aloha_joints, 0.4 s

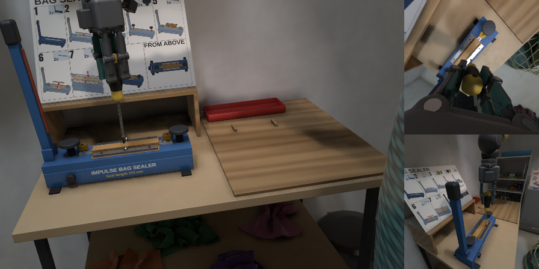R joints 146 0 25 89 -17 -61 133, 772 -7 255, 0 -1 -100, -97 22 0, 31. Torso joints 535. Base. Camera 80 422 435, 66 -64 -40, -72 -69 -7
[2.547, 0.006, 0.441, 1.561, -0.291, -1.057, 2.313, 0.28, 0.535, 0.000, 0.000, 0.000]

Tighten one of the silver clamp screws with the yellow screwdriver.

[2.452, 0.153, 0.641, 1.550, -0.560, -1.139, 1.549, 0.00, 0.534, 0.000, 0.000, 0.000]
